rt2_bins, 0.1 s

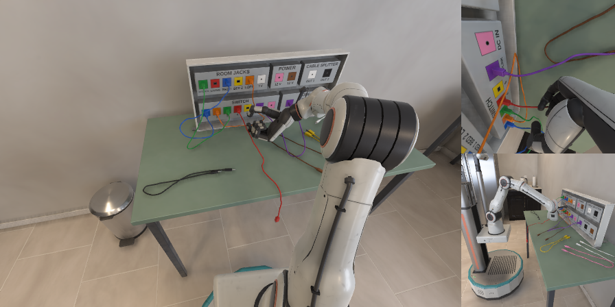R 695 16 118, 36 93 0, 1 0 -100, 15, tips 24 41 155, 25 93 157, 9 61 105, -14 57 93, -30 56 84. Base. Camera 23 148 583, 71 -7 -70, -10 -100 0

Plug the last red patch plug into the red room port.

0 113 125 131 124 126 134 227 128 128 128 128 128 128 128 128 128 128 128 128 128 128 128 128 128 128
